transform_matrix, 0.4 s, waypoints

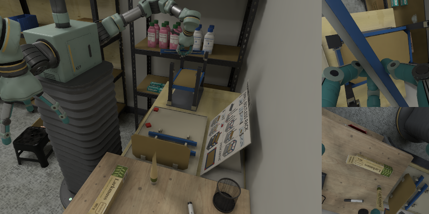R 308 -438 418, 0 0 -100, 0 100 0, 142, tips 0 -82 147, 71 41 147, -71 41 147. L 467 439 366, -25 39 -88, -38 80 46, 7, tips 0 16 145, 5 -7 142, -6 -7 142. Base. Camera 798 -715 781, -31 77 -57, 92 39 3
right matrix: -1.000 0.000 -0.003 0.308 0.000 1.000 0.001 -0.438 0.003 0.001 -1.000 0.418; gripper: 0.142; thumb: 0.000 -0.082 0.147; index: 0.071 0.041 0.147; middle: -0.071 0.041 0.147
left matrix: -0.890 -0.380 -0.253 0.467 -0.453 0.801 0.392 0.439 0.053 0.463 -0.885 0.366; gripper: 0.007; thumb: 0.000 0.016 0.145; index: 0.005 -0.007 0.142; middle: -0.006 -0.007 0.142
base: 0.000 0.000 0.000

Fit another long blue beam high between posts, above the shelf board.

right matrix: -1.000 0.000 -0.002 0.308 0.000 1.000 0.001 -0.438 0.002 0.001 -1.000 0.418
left matrix: -0.301 -0.869 -0.393 0.408 -0.954 0.267 0.139 0.508 -0.016 0.417 -0.909 0.353; gripper: 0.000; thumb: 0.000 -0.002 0.135; index: -0.009 0.005 0.130; middle: 0.009 0.005 0.130
